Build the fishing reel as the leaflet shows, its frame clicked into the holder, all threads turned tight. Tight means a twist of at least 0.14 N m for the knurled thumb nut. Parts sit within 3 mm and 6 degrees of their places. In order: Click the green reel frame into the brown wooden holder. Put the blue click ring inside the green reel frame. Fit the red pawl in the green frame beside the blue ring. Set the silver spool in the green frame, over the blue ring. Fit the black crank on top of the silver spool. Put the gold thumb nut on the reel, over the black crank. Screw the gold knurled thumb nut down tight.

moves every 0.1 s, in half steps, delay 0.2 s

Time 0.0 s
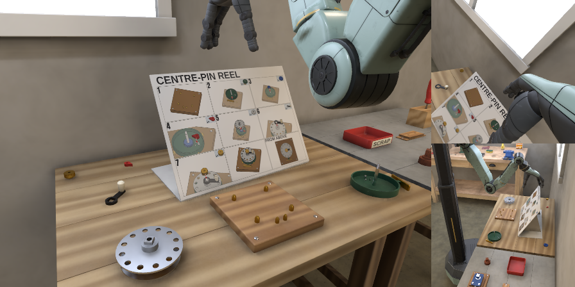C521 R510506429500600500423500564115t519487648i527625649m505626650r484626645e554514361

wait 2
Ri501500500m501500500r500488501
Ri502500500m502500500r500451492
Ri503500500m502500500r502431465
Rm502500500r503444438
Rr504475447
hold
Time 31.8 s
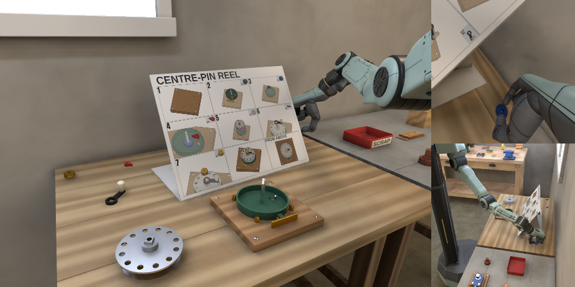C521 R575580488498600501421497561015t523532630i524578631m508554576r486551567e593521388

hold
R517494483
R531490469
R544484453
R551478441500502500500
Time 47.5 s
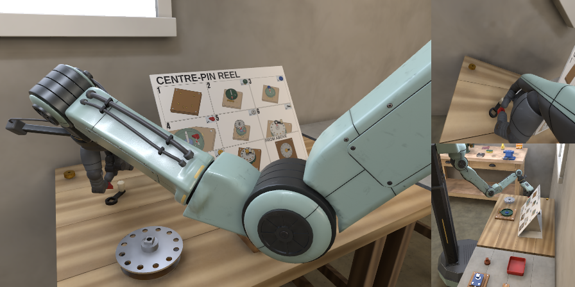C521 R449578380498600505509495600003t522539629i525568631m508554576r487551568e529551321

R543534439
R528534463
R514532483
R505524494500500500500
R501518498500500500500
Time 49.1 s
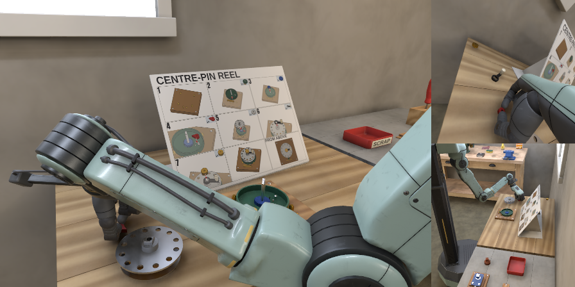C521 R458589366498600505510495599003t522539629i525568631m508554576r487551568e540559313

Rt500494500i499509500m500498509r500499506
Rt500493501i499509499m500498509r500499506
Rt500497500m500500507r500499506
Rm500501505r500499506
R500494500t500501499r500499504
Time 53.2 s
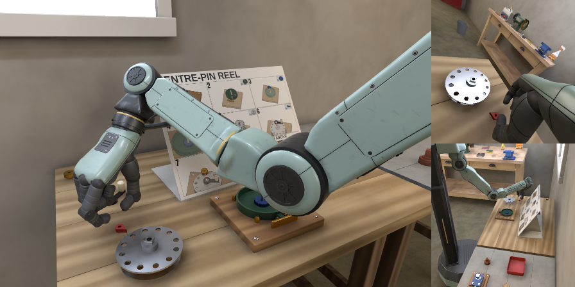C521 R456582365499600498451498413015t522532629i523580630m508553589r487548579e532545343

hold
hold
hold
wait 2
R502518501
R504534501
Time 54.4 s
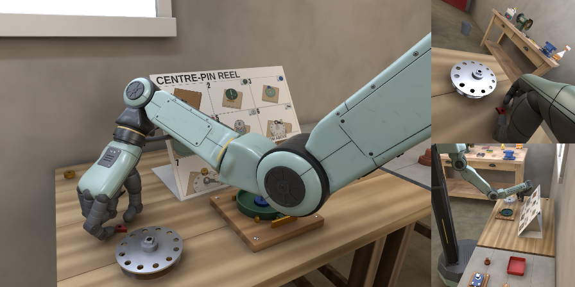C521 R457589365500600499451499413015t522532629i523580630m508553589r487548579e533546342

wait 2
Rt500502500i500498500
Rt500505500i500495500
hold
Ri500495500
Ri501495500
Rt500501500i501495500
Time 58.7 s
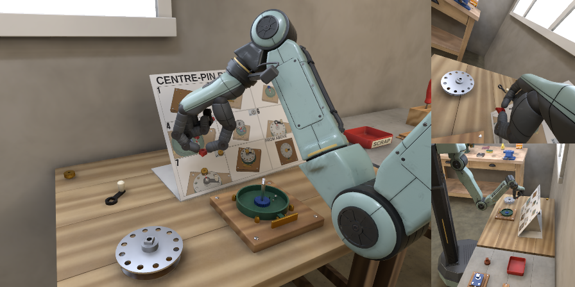C521 R501557387496600500402496519003t522539629i525568631m508554576r487551567e564562334

R583514509501560498500
R583520507501560498500
R582528501501560498500
R575542495500558497500
R566552490500556497500
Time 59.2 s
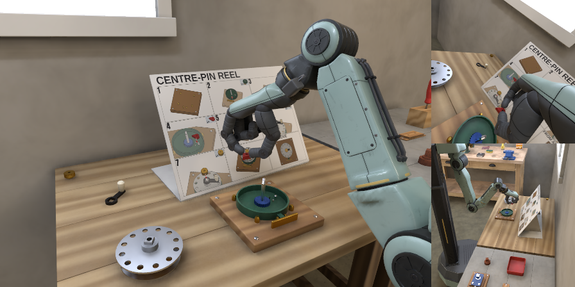C521 R524562389497600502429496570003t522539629i525568631m508554576r487551567e577567316

R550558487503544497500
R533560486503528497500
R517548488501516498500
R506532492
R501516496
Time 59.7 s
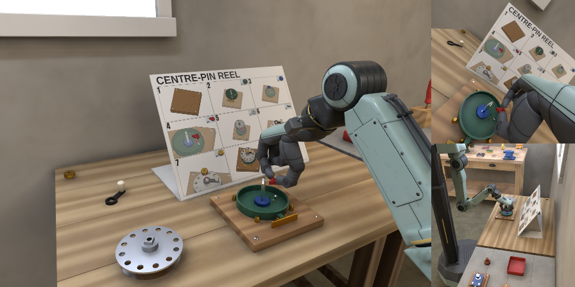C521 R537576386498600503458496591003t522539629i525568631m508554576r487551567e586568296

Rt501505499i501494497
hold
hold
hold
hold
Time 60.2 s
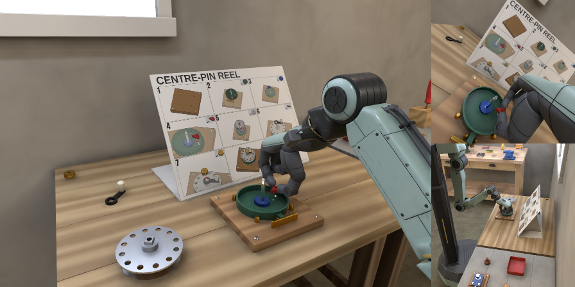C521 R537578386498600503458496591003t522538630i525568631m508554576r487551567e588568294

hold
R499500502494502495500
R497502503488502493500
R497508503489500494500
R500512503493500496500
R500512500
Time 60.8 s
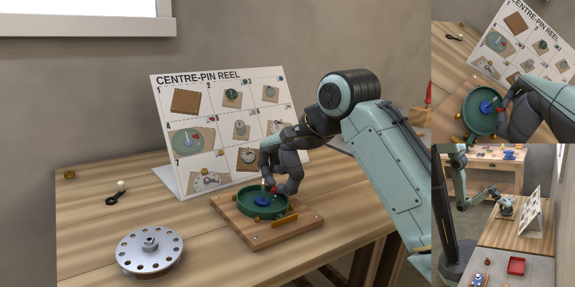C521 R537578386501600499459501591003t522538630i525568631m508554576r487551567e586568298

R500514500
R500510500
hold
hold
Rt500503499i500498499
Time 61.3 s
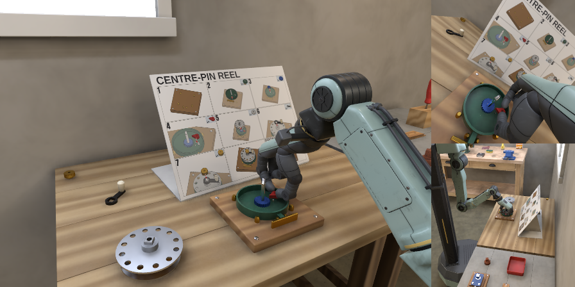C521 R537581386503600496459505591003t522538630i525567631m508554576r487551567e585568298

Rt500501500i500501500
Rt500499500
hold
Rt500498500i500502500
R500502500t500498500i500503500
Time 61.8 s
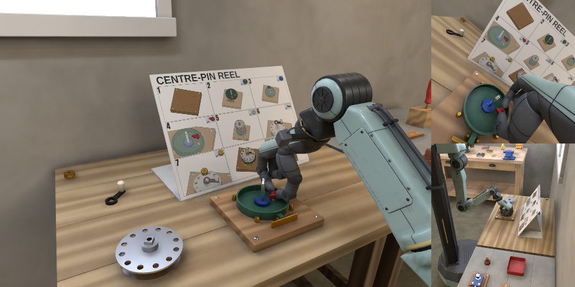C521 R537581386503600496459505591004t522538630i525568631m508554576r487551567e585568298

Rt500495500i499507501m500500501r500500501
Rt500497499i498511501m500499506r500498506
Rt500500499i498511501m500498509r500497508
Rt500503499m500499509r500497508
R500494500i499505501m500500507r500499506
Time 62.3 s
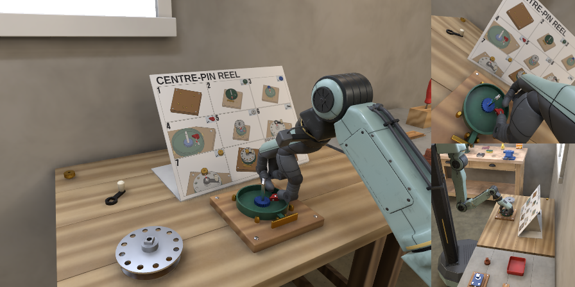C521 R537581386503600496459505591011t522533629i524575630m508553580r487550571e585568298

R499482502i499504501r500500504
R499468502i499499500
R500460500i500496500m500500501r500500501
R500464500r500500501
R500474500
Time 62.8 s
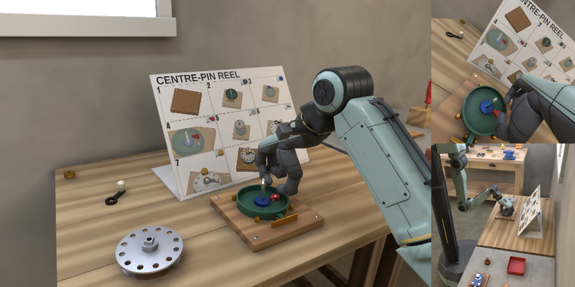C521 R536576386503600496459505591011t522536629i523580631m508552589r487548579e583568302

R500486500i500499500
hold
hold
hold
Rt500499501i500501502m500500501
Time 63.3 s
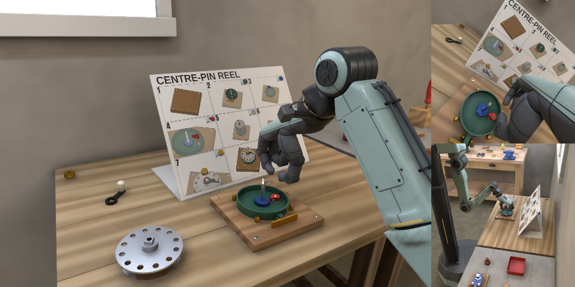C521 R537572386503600496459505591009t522537629i523577631m508552589r487548580e582568305

Rt501493509i499511512m499501512
Rt501478519i501528519m497517541
Rt499463518i503540514m499544554
Rt498462508i507533504m501568541
Rt497476500i507516499m503554517
Rt498488498i504506499m502529502
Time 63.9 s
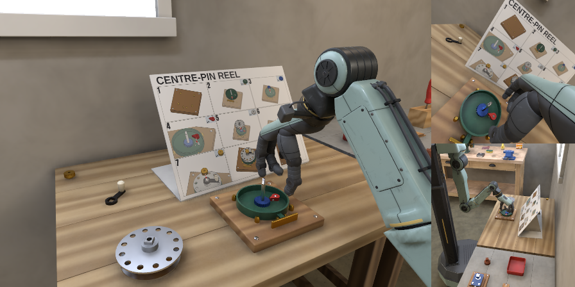C521 R537572386503600496459505591090t522499650i526620650m506596648r487548580e582568305

hold
hold
R500496500m500501500
R500486500e500486500
R500470500e501468498
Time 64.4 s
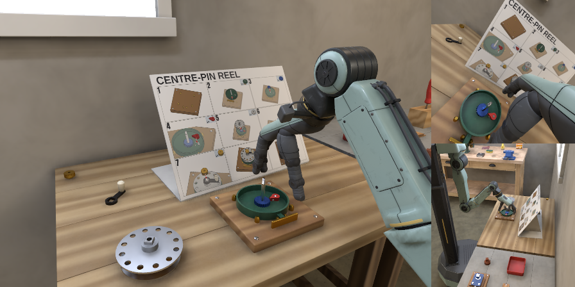C521 R537571386503600496459505591115t520487648i530624650m508625650r487548580e582568305

R500458500e499458502
R500450500e496458507
R500452500e498460506
R500458500e499460502
R500460500e500460500
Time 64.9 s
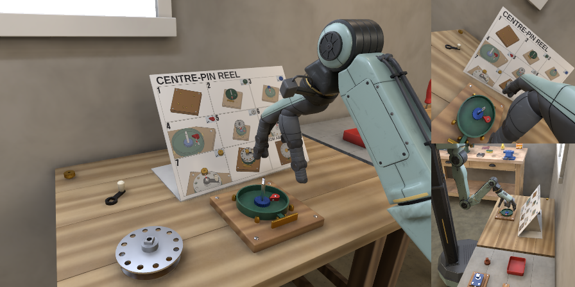C521 R537560386503600496459505591115t520487648i530624650m508626650r487548580e581558306

R500460500e500460500
R500462500e501460498
R500470500e504460493
R500486500e506472489
hold
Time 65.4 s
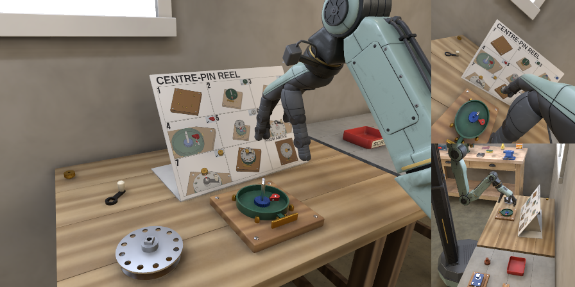C521 R537549386503600496459505591115t520487648i530624650m508626650r487548580e582547306

R500500500
hold
hold
R482496487
R461492472
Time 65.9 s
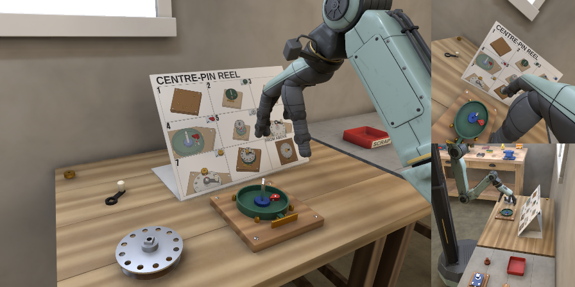C521 R536549386503600496459505591115t520487648i530624650m508626650r487548580e582546305

R440494460502502501500
R426498451
R421504448502500501500
R420512449502500501500
R419520448502500501500
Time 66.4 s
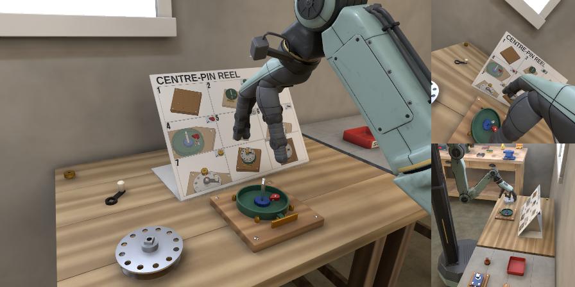C521 R520548375502600497460503592115t520487648i530624650m508626650r487548580e581546305

R415530445503500503500
R414538444
R417544444502500504500
R419548448502502504500
R420552449502502504500
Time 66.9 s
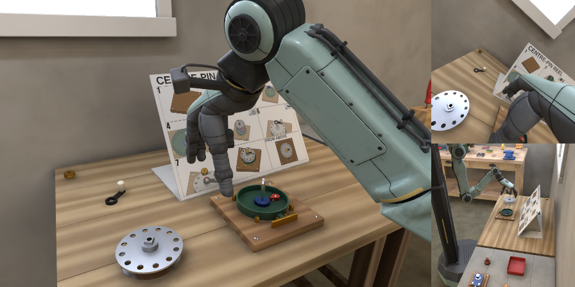C521 R496557360502600500460500592115t520487648i530624650m508626650r487548580e578546305

R427554453
R441550461500500503500
R456538471
R473526483
R486514491
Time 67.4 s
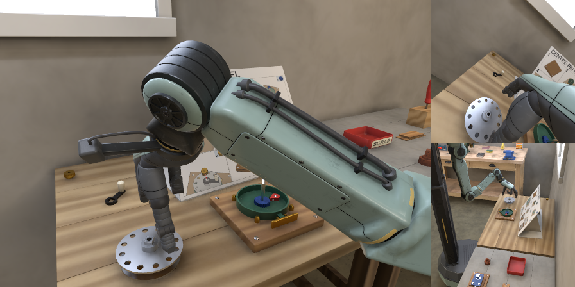C521 R478571348500600502462498592115t520487648i530624650m508626650r487548580e572545305

hold
R498500499
hold
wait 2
R502514501
R502528501
